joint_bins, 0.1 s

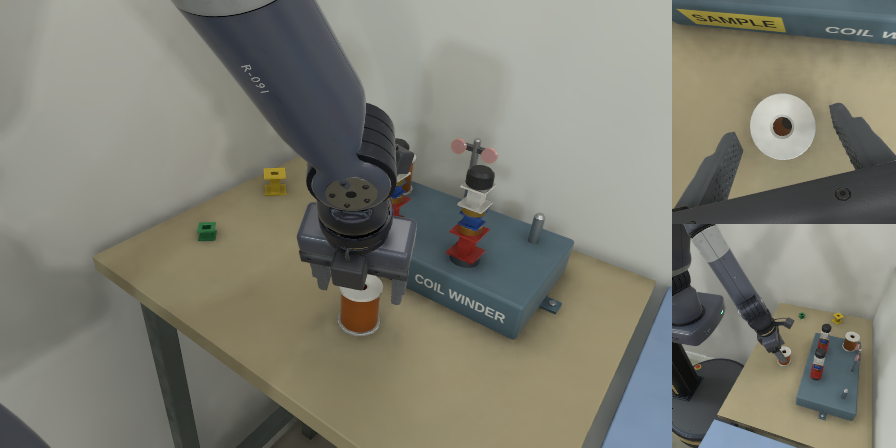R joints 18 40 106 45 21 -77, 500 -86 63, 38 14 -92, 32 -95 -2, 76. Torso joints 529. Camera 89 -316 451, 71 46 -54, 55 -83 2

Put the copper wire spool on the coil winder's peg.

127 132 126 133 126 124 175 128
